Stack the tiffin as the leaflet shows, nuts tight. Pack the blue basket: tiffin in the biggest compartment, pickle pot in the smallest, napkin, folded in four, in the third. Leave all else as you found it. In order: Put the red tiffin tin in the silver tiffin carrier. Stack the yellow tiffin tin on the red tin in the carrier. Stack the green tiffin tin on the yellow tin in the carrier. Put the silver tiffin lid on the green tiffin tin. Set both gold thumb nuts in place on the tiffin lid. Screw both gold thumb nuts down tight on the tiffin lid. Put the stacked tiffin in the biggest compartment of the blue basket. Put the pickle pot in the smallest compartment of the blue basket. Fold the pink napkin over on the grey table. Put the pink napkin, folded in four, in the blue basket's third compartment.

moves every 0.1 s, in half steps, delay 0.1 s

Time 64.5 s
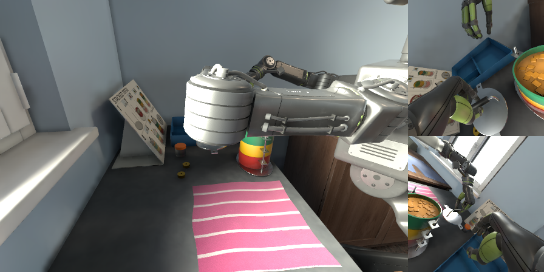C524 R536552462466591475426458448034t515522625i521572625m504572625r488572622l472574609e640541490 L506564419500600501512501401003t516467624i517442625m506455563r490458556l478458551e505517319

L565408497498496499500
L594444498500494500500
L612476497500492500500
L607494497498492499500
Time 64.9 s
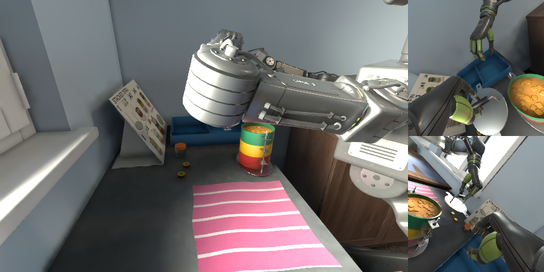C524 R536552462466591475426458448034t515522625i521572625m504572625r488572622l472574609e640541490 L518546419500600500515500401003t516467624i517442625m506455562r490458556l478458551e506511321

L591498499498492499500e501466531
L567498498500494500500
L545498499500496500500
L525498498
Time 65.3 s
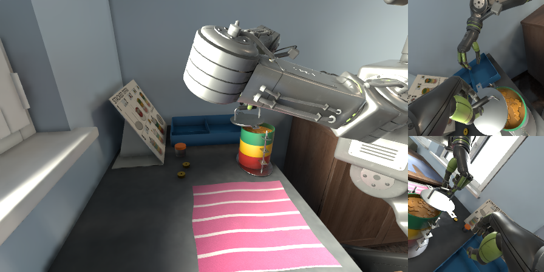C524 R536552463466591475426458448034t515522625i521572625m504572625r488572622l472574609e640541490 L538545418500600500520500402003t516467624i517442625m506455562r490458556l478458551e506504327

hold
hold
hold
hold
